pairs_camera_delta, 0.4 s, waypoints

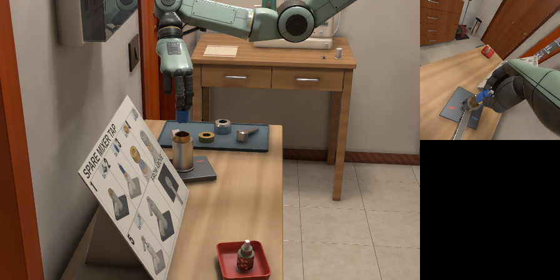R -74 -101 1657, 0 91 41, 17 40 -90, 15, tips 20 39 148, 31 73 150, 8 73 150, -14 52 67. Base. Camera 790, 0 -91 -41

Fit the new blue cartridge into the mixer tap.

position x=+1 y=+25 z=+6 rotation rx=-0.1 ry=-3.5 rz=-1.7 grip=-15 thumb thumb_x=+1 thumb_y=+12 thumb_z=-3 index index_x=-1 index_y=-7 index_z=-2 middle middle_x=-1 middle_y=-6 middle_z=-3 ring ring_x=+0 ring_y=-1 ring_z=+0 | base forward=+0 left=+0 turn_left=+0.0
